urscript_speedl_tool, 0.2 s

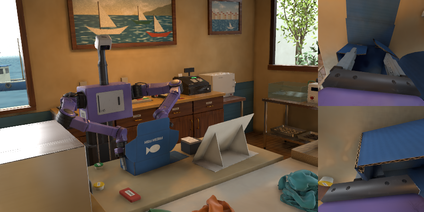R -226 703 1629, 17 94 -28, 82 3 57, 16. L -10 636 1762, 0 100 -1, 53 -1 -85, 80. Base. Camera 726, -1 20 98, 100 5 0

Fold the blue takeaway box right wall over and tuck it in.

speedl(in_tool([0.000, 0.001, 0.005, 0.00, 0.00, 0.00]), a=5) # right
rq_move(172) # right
speedl(in_tool([0.000, 0.000, 0.000, 0.00, 0.00, 0.00]), a=5) # left
rq_move(37) # left
set_base([0.000, 0.000, 0.00])
